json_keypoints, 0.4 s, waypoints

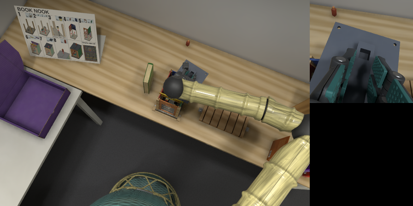R 726 -53 265, 58 -21 -79, -34 -94 -1, 27. Base. Camera 251 -23 1332, 28 8 -96, 27 -96 0
{"arm": {"points": [656.5, -27.9, 359.4, 734.3, -30.7, 265.2, 718.2, -74.9, 264.9]}, "base": [0.0, 0.0, 0.000]}

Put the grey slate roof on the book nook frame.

{"arm": {"points": [620.0, 2.0, 341.7, 694.5, 1.9, 247.1, 691.6, -18.1, 247.0]}, "base": [-0.1, 0.0, 0.000]}
